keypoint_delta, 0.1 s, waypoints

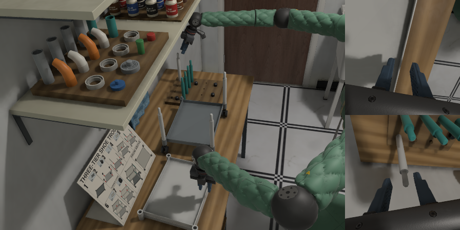R -41 1052 1840, -43 90 -4, 9 0 -100, 40. L 23 1208 903, 1 100 0, 93 -1 -37, 30. Base. Camera 1298, -6 65 76, 100 10 0

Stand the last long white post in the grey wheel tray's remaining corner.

R489522498499499501500500501 L500501499499499501499499500 B500500500
